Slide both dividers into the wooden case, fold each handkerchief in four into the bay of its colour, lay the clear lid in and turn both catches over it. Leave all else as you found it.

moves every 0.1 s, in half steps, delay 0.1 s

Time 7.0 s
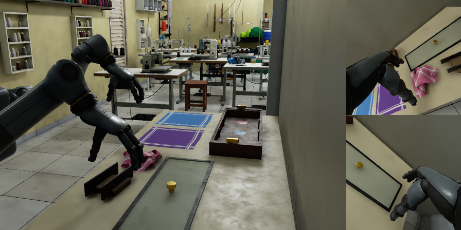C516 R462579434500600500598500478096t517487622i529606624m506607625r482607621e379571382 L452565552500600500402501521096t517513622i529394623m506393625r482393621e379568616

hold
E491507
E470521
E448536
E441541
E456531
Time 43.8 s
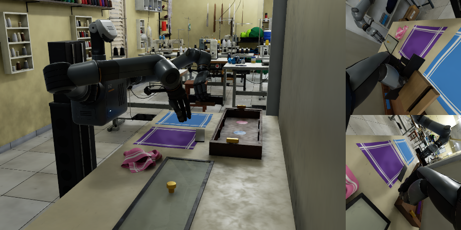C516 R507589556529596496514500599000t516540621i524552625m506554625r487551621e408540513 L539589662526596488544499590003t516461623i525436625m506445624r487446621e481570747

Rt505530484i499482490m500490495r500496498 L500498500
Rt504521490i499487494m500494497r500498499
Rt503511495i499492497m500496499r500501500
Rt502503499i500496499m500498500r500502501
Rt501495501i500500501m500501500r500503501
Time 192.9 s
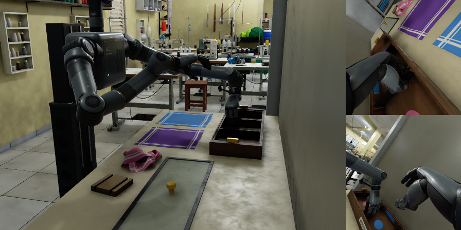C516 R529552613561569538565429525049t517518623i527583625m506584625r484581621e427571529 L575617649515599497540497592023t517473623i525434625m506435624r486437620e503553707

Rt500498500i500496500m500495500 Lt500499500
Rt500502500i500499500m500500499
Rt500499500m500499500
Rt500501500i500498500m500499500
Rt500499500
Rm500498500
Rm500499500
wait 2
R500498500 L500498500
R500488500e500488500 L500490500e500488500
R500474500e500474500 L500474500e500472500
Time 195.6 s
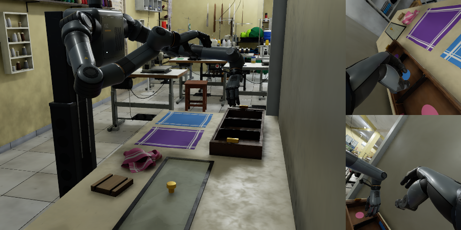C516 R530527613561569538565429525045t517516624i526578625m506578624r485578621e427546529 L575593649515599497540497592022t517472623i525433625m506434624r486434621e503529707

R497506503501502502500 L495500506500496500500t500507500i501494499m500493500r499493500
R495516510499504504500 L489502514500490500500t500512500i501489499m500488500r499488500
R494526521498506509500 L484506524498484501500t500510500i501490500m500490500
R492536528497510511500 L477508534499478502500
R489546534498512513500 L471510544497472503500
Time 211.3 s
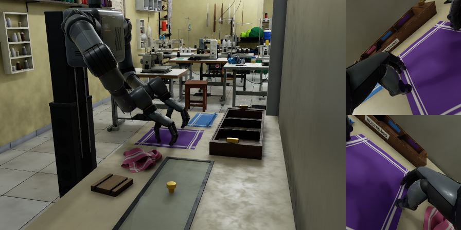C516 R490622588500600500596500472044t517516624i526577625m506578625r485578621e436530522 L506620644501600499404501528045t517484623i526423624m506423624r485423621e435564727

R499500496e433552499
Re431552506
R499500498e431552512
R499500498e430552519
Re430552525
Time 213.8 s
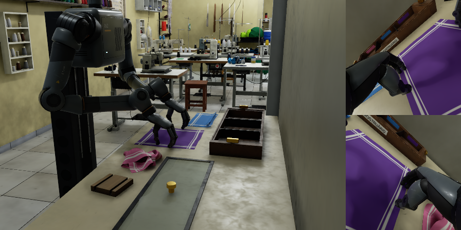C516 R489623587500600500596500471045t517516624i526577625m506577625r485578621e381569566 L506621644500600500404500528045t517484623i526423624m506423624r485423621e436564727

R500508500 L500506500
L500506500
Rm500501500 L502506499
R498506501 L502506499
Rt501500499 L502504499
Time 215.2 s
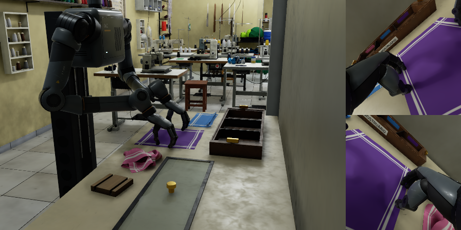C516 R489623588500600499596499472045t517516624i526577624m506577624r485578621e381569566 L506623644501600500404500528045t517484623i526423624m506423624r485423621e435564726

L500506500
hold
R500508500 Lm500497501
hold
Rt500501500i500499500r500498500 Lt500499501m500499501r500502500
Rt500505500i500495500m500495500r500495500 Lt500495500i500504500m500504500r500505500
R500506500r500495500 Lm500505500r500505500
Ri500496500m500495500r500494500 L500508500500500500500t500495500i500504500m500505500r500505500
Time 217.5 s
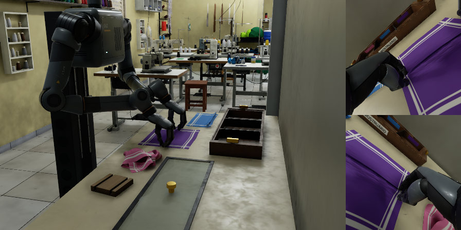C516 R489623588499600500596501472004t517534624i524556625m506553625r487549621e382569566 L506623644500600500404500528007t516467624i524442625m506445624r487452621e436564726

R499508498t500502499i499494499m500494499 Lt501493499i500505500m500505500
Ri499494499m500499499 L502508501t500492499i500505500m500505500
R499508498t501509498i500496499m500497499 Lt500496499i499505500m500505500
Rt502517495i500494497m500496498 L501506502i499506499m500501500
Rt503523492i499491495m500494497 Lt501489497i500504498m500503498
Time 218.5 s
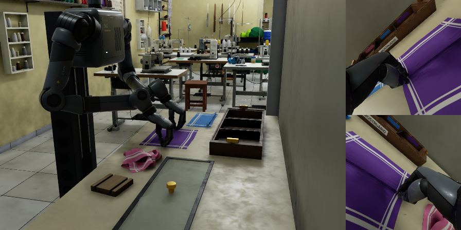C516 R489623588499600500596501472000t516536624i524550625m506550625r487547621e381569566 L506622644500600500404500528000t516464625i524448625m506449625r487452621e436564726

hold
hold
R498482499i499489495m500492496 L501480502
R496452499 L501452502
R496422499500502500500 L501422502m500508496
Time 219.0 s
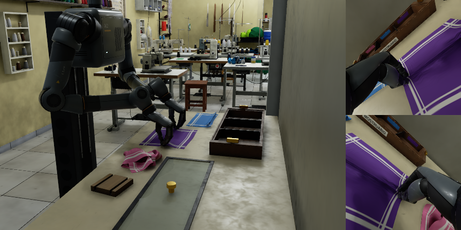C516 R489618588499600500596501472000t516537624i524551625m506550625r487547621e381569566 L506617644499600501404499528000t516464625i524448625m506449626r487452621e436564727

R494404500 L499404504
R494400502 L499398504498502499500e517492509
R494406502 L501404502e523494506
R496426499 L502426501e520498498
R498450499 L502450501
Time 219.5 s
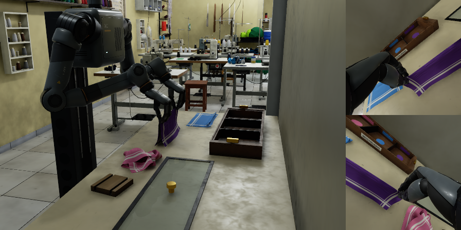C516 R488593588499600500596501471000t517538624i524552625m506550626r487547621e383570567 L506593644500600500404500529000t516464625i524448625m506449626r487452621e440563728

R499474498 L501474502
hold
hold
hold
hold
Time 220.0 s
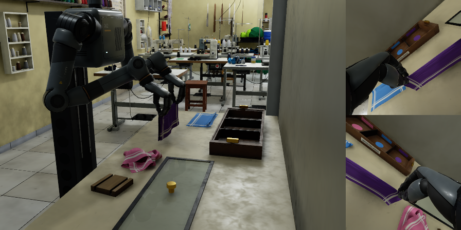C516 R488590588499600500596501471000t517538624i524552625m506550626r487547621e384570567 L506589644500600500404500530000t516464625i524448625m506449626r487452621e440563728

R522518491 L523518493
R544534485 L546534486
R559546480e541506490 L561546482
R566554478e545504489 L567554480
R565558479e544504493 L565558481
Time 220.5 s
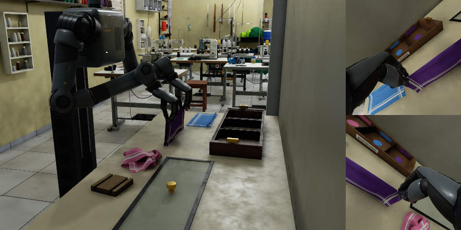C516 R499599584499600500596501471000t517538624i524552625m506550626r487547621e393571565 L517598640499600500404499529000t516464625i524448625m506449626r487452621e447565723

R561560480e543504496 L561560482
R559562480e543504496 L559562482
R557562483e541502498 L557562483
R553558482e539500499 L554558484
R549550483e537500499 L548550486
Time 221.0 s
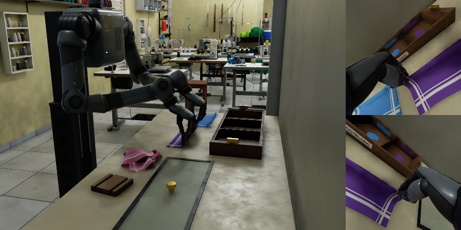C516 R514614579498600500596501471000t517538624i524552625m506550626r487547621e405572565 L533614636499600500404499529000t516464625i524448625m506449626r487452621e456566715

R544540487e535498500 L542542487
R538532489e531498499 L536532489501500498500
R522520491 L523518493
hold
L501502502
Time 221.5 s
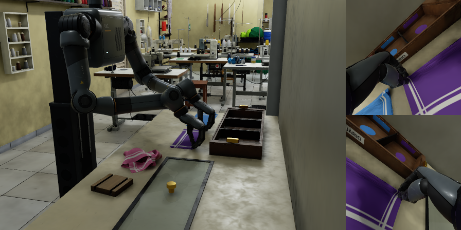C516 R522621577499600500596501471000t517538624i524552625m506550626r487547621e412572565 L541621633500600500404500529000t516464625i524448625m506449626r487452621e461567710

hold
hold
hold
hold
Rt502514495i499493497m500498498r500505500 Lt502484494i500506497m500502497r500495501
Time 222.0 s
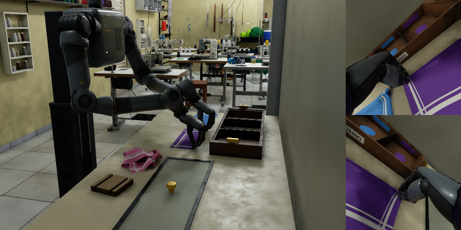C516 R522621577499600500596501471000t517538624i524552625m506550626r487547621e412572565 L541621633500600500404500529000t516464625i524448625m506449626r487452621e460567710

Rt501500498i501506500m500508499r499513500 Lt501498498i501494500m500492499r499489501
R500500500t500491499i501514500m500512500r499516500 Lt501508499i501487500m500485500r499485501
Rt500488500i501513499m500513499r499510500 Lt500511500i501487500m500487500r499490499
Rm500510500r499508500 Lt500510500r499491500
Rm500505500 Lt500504500i500497500m500498499
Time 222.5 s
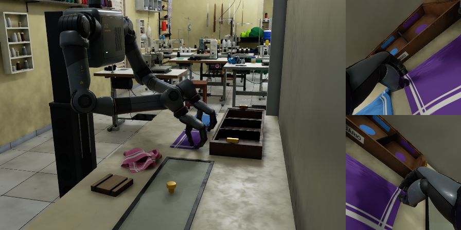C516 R522621577499600500596501471022t517528623i525566625m506566625r486564621e412572565 L541621634500600500404500529022t517472624i525434625m506433625r486436621e460567710

Rt500499500i500501500
Lr500499500
Ri500499500
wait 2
R500496500 L500494500
R500472500 L500472500
R498448501502498499500 L501448502500502500500
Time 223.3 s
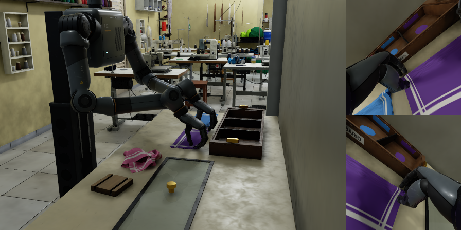C516 R522619577499600500596501471022t517527623i525566625m506567625r486566621e412572565 L541618633500600500404500529022t517473624i525434625m506434624r486434621e461567710

R498444507500490500500 L502446514500512500500
R496454516500478500500t500497500i500503500m500503500r500503500 L502456527501522502500t500503500i500497500m500497500r500497500
R498472521500470500500t500491500i501509500m500508500r499509500 L502476535501528502500t500508500i501492500m500492500r499491500
R498490521500468500500t500486500i501514500m500513500r499514500 L503492539498532501500t500513500i501487500m500487500r499486500
R499498523500468500500t500487500i501513500m500513500r499512500 L504498541498534501500t500513500i501487500m500487500r499488500
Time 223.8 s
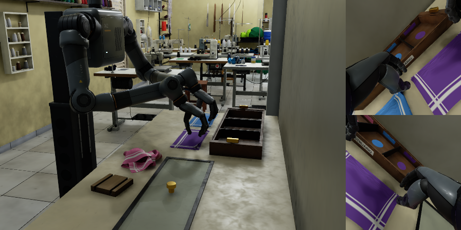C516 R522609581499600500600501491038t517520623i526574625m506574625r485575621e412570560 L541609640500600500413500548037t517480624i526426625m506426624r485425621e463561721

R499500523500466500500r499508500 L502500541501534502500r499492500
R499500523502464499500 L504502541500534500500
R499500523502466499500 L504502541500534500500
R499500523500466500500e512484469 L504502541501534502500
R499500525499466498500e514484469 L504502541499534502500
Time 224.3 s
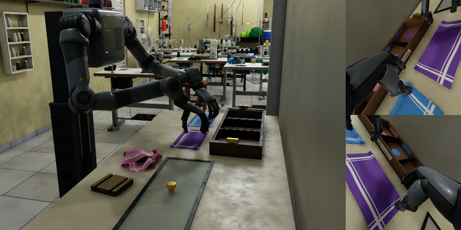C516 R521609588500600499596500526054t517511623i527582625m506583625r484583621e414567552 L542609652500600501436499577054t517489624i527418625m506418624r484418621e467549735

R499502523502466499500 L504502541498532501500
R499500523502466499500 L502500541500532500500
R497500524500466500500 L502502543500534500500
R497500524500466500500 L504502543501534502500
R497500524500466500500 L504502541501534502500
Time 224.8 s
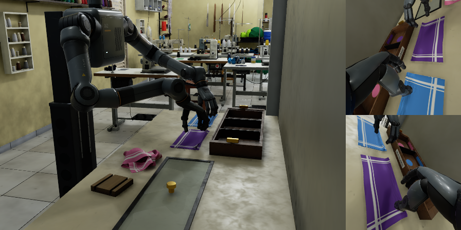C516 R521610594500600500585500553054t517511623i527582625m506583625r484583621e419563546 L543609662500600500460500592054t517489624i527418625m506418624r484417621e472536742

R498500521500466500500 L503500539500534500500
R499500523502466499500 L502500541500534500500
R497500524502466499500 L504500541501534502500
R497500524500464500500 L503502539501536502500
R499500525500464500500 L503502539498536501500
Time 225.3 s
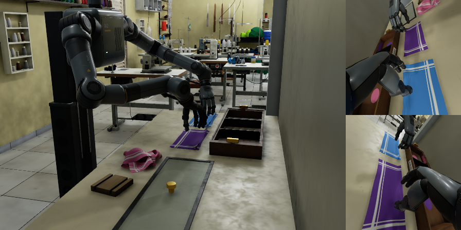C516 R520610601501600500560500580054t517511623i527582625m506583625r484583621e426558542 L544609674500600500496500600054t517489624i527418625m506418624r484417621e476531743

R499500525500466500500 L503502539498534501500
R497502524501468502500 L503504539500532500500
R497506520502472501500 L501506533500530500500
R499510517502476499500 L502510527501526502500
R498522515500478500500 L501522525502522501500
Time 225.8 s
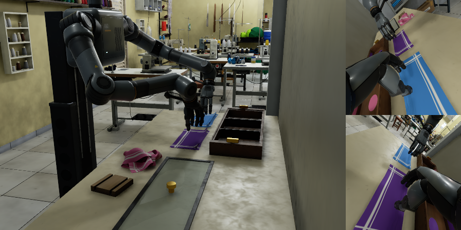C516 R519611606500600501538499592054t517511623i527582625m506583625r484583621e434555543 L544611683500600499521501598054t517489624i527418625m506418624r484417621e478532740

R498534513500480500500 L500534521502518499500e516508483
R498544509 L500544515500510500500
R501546504 L502544506500504500500
R500530500500500500500 L499530498
L499510498
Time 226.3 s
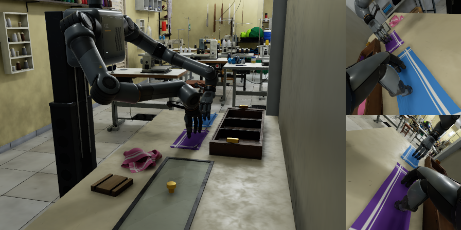C516 R519621608500600500530500595054t517511623i527582625m506583625r484583621e437556546 L545621686499600499530501595054t517489624i527418625m506418624r484417621e481536735

hold
hold
hold
hold
Re487520520
Re476538545
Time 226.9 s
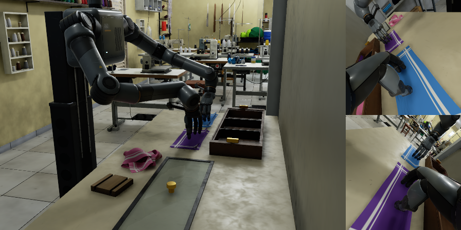C516 R519621608500600500530500595054t517511623i527582625m506583625r484583621e436558548 L545621686500600500530500595054t517489624i527418625m506418624r484417621e481536735

Re472542559
R499500498e475538564
Re478532567
R499502498e483526568
R498502499e488516550
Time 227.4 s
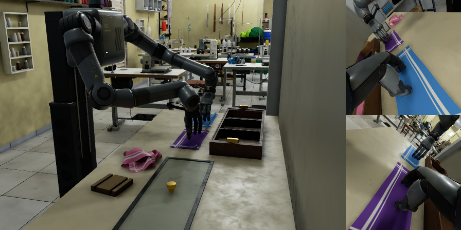C516 R520621608501600501530499595054t517511623i527582625m506583625r484583621e430568565 L544621686500600500530500595054t517489624i527418625m506418624r484417621e481536735

Re496506520
hold
hold
R508498500500498500500 L499500502500502500500
R513498500498496501500e519490488 L500500506
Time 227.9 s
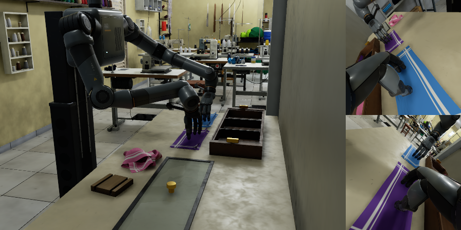C516 R519621608500600500529500596054t517511623i527582625m506583625r484583621e430568568 L544621686500600500530500595054t517489624i527418625m506418624r484417621e481536735

R508500500e515492487 L499500504502502499500
hold
R500498500 L500498500
hold
hold
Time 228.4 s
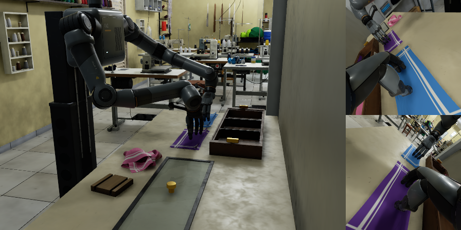C516 R521621608500600499528500596054t517511623i527582625m506583625r484583621e432567566 L544621687500600501531500595054t517489624i527418625m506418624r484417621e481536735

hold
R500502500 L500502500
R500506500502500501500 L500506500498500499500
R500508500 L498508501
R500508500 L498508501
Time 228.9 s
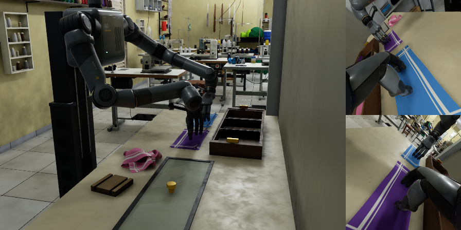C516 R521622608500600500528500596054t517511623i527582625m506583625r484583621e432567567 L544621687500600499531501595054t517489624i527418625m506418624r484417621e481536735

R501508502 L500508500
R501508502
R502508499
R502510499 Li500499500
R500510500 Lm500499501
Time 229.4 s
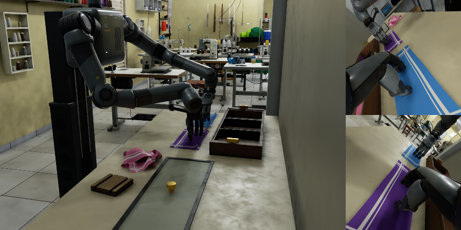C516 R521624608500600501528499596055t517511623i527582625m506582625r484583621e432567567 L544621687500600499531501595054t517489624i527418625m506418624r484417621e481537735

R499510498 Lt500501500
L500508500501500502500
hold
hold
Rt500504500i500497500m500497500r500497500 Lt500497500i500502500m500502500r500503500
Rt500507500i500495500m500495500r500495500 Lt500495500i500505500m500505500r500505500
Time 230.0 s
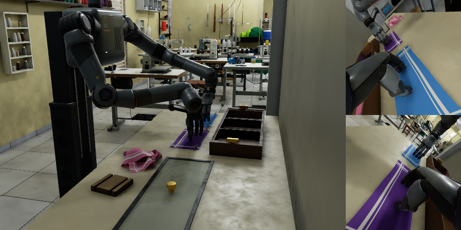C516 R521624608500600500528500596054t517511623i527581625m506581624r484581621e432567567 L544621686500600499531501595054t516489624i527418625m506418625r484419621e481537735

hold
Ri500495500m500495500r500495500 L500510500t500495500i500505500m500505500r500505500
R500508500i500495500m500495500r500495500 Lt500495500i500505500m500505500r500505500
Ri500495500m500495500r500495500 L501508502i500505500m500505500r500506500
Rt500505500i500495500m500495500r501494500 Lt501496500i500505500m500505500r501506500
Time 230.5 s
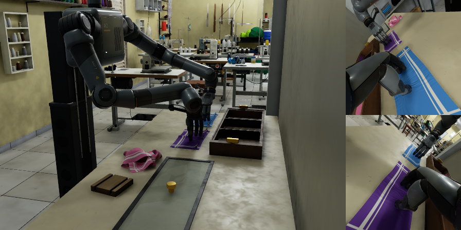C516 R521624608500600500528500596043t517514623i526574625m506575624r485574621e432567567 L544621686500600499531501595043t516484624i526424625m506425625r485426621e481537735

R499510498i500495500m500495500r501494500 Lt501495500i500505500m500505500r501506500
R499510498498500501500t500505500i500495500m500495500r501494500 Li499505500m500505500r501506500
R499508498t500505500i500495500m500495500r501494500 Lt500495500i499505500m500505500r501506500
Rt500505500i500495500m500495500r501494500 L500510500500500500500t500495500i499506500m500505500r501506500
R499510498t500505500i500495500m500495500r501494500 Lt500495500i499506500m500505500r501506500
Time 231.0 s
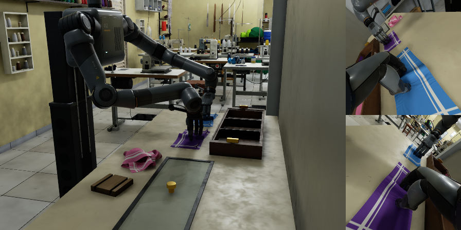C516 R521624608500600500528500596031t517519624i525567625m506566624r486564621e432567567 L544621686500600498531501595031t516480624i526430625m506433625r486437621e481537735

Rt500505500i500495500m500495500r501494500 L499508502t500494500i499506500m500505500r501506499
Rt500506500i500495500m500495500r501494500 Lt500494500i499506500m500505500r501506499
Rt500506500i500495500m500495500r501494499 Lt501494500i499507500m500505500r501506500
Rt500507500i499495500m500495500r501494499 L501510502t501494500i499507500m500505500
Rt500507500i499494500m500495500r501494500 Lt501494500i499507499m500505500r500505500
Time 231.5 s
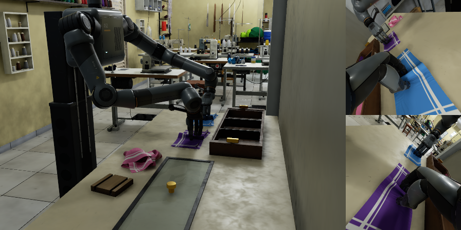C516 R521624608500600499528500596019t516525624i525561625m506559625r487554621e432567567 L544621686500600498531502595016t517472624i525439625m506441625r487445621e481537735

R499508498t501508500i499494500m500495500 Lt500493500i499508499m500505500r501506500
Rt501508500i499493500m500495500r500495500 L501508502t500493500i499507500m500505500r501506500
R499510498t500508499i499493499m500495500r500495500 L500508500t500493500i499506500m500505500r500505500
Rt500508499i499492499m500495500 Lt500492499i499507499m500506499
Rt500508500i499493499m500495500 Lt500496499i499508498m500507499
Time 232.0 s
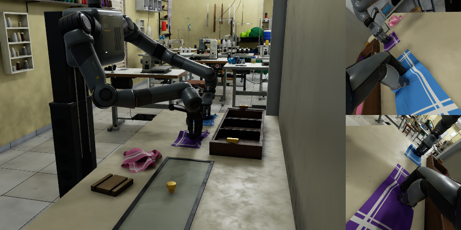C516 R521624608500600499528501596003t516532624i524553625m506552625r487548621e432567567 L544621686500600499531501595006t517468625i524446626m506445626r487452621e481537735

Rm500495500 Lt500493498i500504499m500502499
Rt501506499m500498499 Lt501486496i500506498m500504498
Rt502514496i499491497m500495498 Lt502479494i499509497m500505497
Rt502521492i499487495m500493496 Lt503476492i499512495m500507496
Rt503523491i499486494m500492496 Lm500506497
